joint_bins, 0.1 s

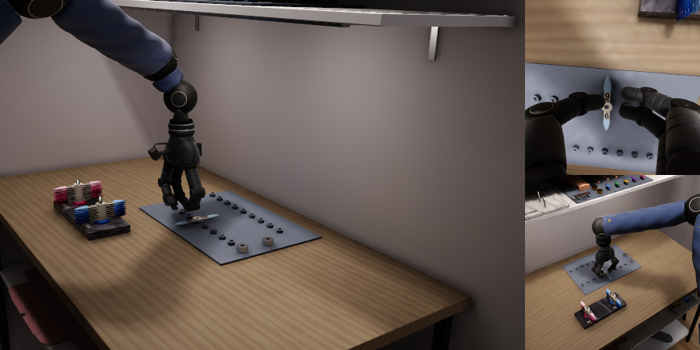R joints -21 129 -3 94 -63 32 55, 627 -762 48, -5 -4 -100, 61 79 -6, 21, tips 0 -22 158, 15 21 160, -15 21 160. Torso joints 416. Base. Camera -592 -1293 534, 92 26 -29, 28 -96 3

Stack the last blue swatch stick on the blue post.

124 128 128 124 130 129 126 35 128 128 128 128 128 128 128 128 128 128 128 128 128
